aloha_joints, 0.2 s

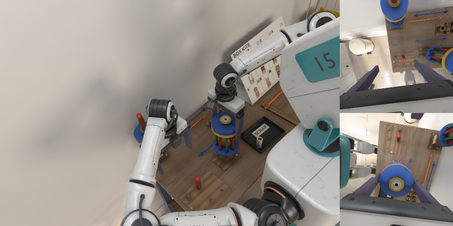R joints 133 3 -114 90 -45 74 -23, 389 36 1000, 0 0 -100, 100 8 0, 109. L joints 129 59 -104 110 -65 102 57, 388 281 1038, 0 0 -100, 11 -99 0, 128. Torso joints 296. Base. Camera -44 459 1806, 60 -28 -75, -59 -79 -17
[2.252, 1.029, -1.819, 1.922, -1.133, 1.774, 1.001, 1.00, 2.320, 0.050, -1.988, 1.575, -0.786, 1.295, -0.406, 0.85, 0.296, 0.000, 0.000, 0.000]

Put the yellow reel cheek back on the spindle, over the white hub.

[2.252, 1.029, -1.819, 1.924, -1.133, 1.773, 1.002, 1.00, 2.315, 0.050, -1.991, 1.582, -0.791, 1.285, -0.402, 0.77, 0.296, 0.000, 0.000, 0.000]
